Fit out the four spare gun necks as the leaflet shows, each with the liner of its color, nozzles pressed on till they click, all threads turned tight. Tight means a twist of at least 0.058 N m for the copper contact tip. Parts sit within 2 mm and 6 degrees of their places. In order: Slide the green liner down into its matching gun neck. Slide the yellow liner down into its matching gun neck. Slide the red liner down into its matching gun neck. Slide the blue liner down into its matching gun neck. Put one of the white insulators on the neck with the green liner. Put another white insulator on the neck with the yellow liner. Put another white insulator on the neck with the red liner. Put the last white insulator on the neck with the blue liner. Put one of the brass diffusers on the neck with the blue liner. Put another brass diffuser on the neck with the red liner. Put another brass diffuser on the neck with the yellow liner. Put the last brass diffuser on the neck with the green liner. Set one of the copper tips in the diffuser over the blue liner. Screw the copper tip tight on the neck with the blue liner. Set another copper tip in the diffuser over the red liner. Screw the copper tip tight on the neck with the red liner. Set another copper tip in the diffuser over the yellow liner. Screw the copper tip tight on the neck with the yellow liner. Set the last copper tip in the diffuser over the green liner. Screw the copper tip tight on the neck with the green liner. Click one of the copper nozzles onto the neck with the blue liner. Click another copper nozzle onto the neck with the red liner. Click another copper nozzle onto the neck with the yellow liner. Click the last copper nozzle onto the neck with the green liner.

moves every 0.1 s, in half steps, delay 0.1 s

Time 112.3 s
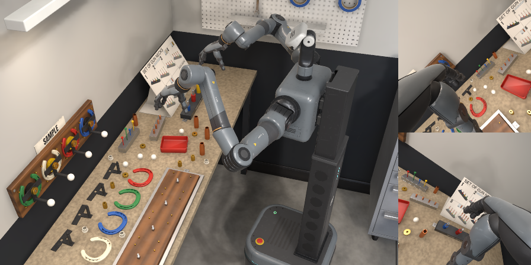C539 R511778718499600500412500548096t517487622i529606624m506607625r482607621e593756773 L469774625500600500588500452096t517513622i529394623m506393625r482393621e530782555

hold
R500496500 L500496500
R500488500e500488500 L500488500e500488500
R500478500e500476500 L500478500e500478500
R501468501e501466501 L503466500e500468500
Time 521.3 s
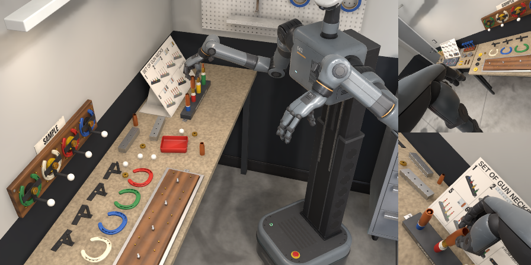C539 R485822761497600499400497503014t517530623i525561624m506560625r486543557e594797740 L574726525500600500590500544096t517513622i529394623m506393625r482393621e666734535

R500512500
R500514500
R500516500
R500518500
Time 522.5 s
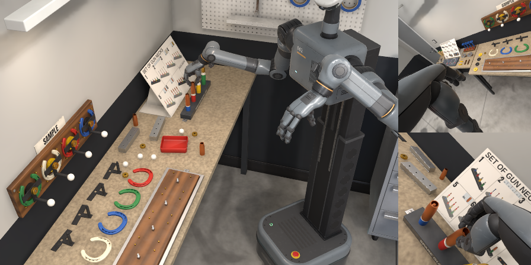C539 R485831761497600499400497503014t516530623i525561624m506560625r486543557e595798738 L574726525500600500590500544096t517513622i529394623m506393625r482393621e666734535

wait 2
R500504500t504524492i499487495m500487494
R500508500t506536483i498480491m500481489
R500512500t506541479i498477490m500479488
R500516500t507542478m500477487
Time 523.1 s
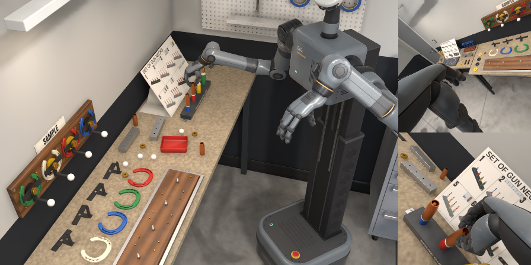C539 R484832761497600499400497503013t516531623i525560624m506560625r486543557e595798738 L574726525500600500590500544096t517513622i529394623m506393625r482393621e666734535

R503520500t507541479i498476490
R503528500
R503536500
R503542500t507542478i498477490m500478488
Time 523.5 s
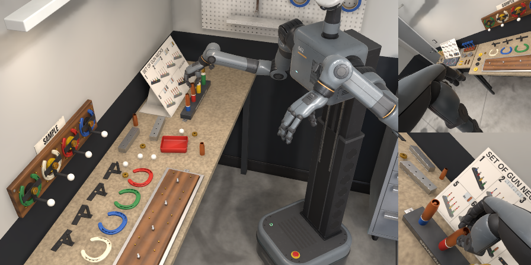C539 R484833761495600500400495503012t516532623i525560625m506561625r486543557e595798737 L574726524500600501590500544096t517513622i529394623m506393625r482393621e666734535

R501544501
R501546501
hold
hold
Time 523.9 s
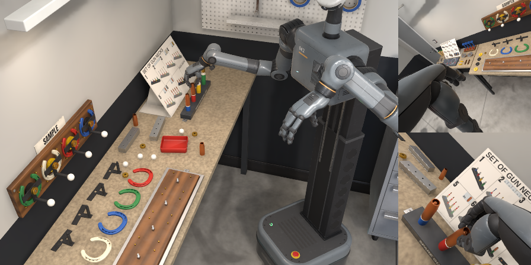C539 R484833761494600501400494504012t515531623i525560625m506561625r486543557e595798737 L575726524500600501590500544096t517513622i529394623m506393625r482393621e666734535

R501532501
R501518501
R499510501e498502496
R501502501
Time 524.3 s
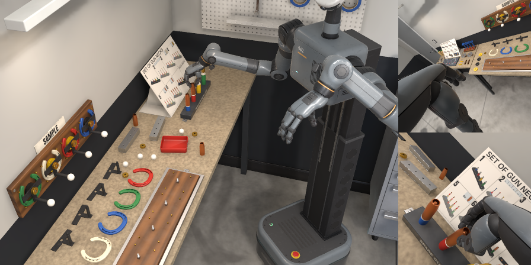C539 R485833761495600500400495503012t515531623i525560625m506561625r486543557e595798737 L574726525500600501590500544096t517513622i529394623m506393625r482393621e666734535

R501498501
R500494500
hold
hold
